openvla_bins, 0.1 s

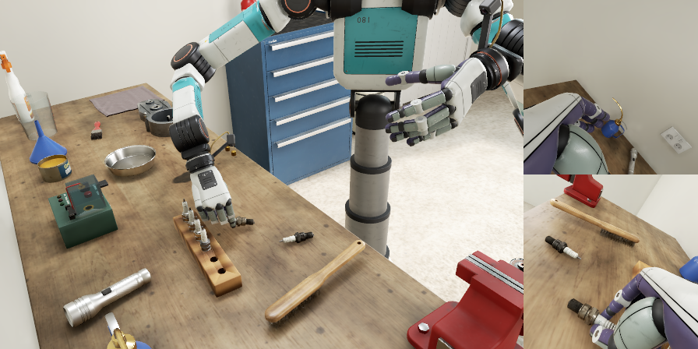R -75 110 992, 22 81 54, 29 47 -83, 0, tips 24 35 122, 21 55 121, 6 30 89, -8 25 78, -18 28 74. L 202 -114 663, -91 12 39, 22 -67 71, 93, tips 15 10 122, 21 -103 119, 4 -105 123, -13 -106 119, -28 -102 98. Camera 621, -7 -86 -51

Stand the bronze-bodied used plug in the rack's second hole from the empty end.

127 121 117 126 121 142 0 127 128 129 128 128 128 128 128 128 128 128 128 128 128 128 128 128 128 128 128 128 255 128 128 128 128 128 128 128 128 128 128 128 128 128 128 128
